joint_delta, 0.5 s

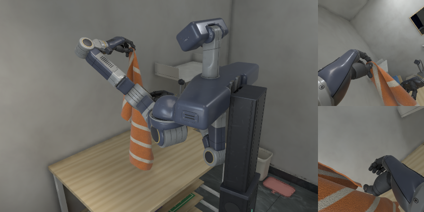R joints 74 -12 -50 137 33 -56 51, 466 -208 1203, 74 66 -14, 67 -74 0, 45, tips 15 17 124, 21 77 125, 4 77 125, -12 78 121, -27 80 109. L joints -29 96 42 56 41 -115 -46, 486 -86 1467, -12 -71 -70, 11 69 -72, 0, tips 20 -68 115, 20 -78 125, 5 -37 119, -13 -58 121, -28 -60 110. Torso joints 686. Base. Camera -340 880 1735, 52 -76 -39, -83 -56 -3

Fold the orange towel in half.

R487526438500402525589501t500500500i500500500m500500500r500500500l500500500 Lt500487490i500517497m500500500r500500500l500500500 B500500500
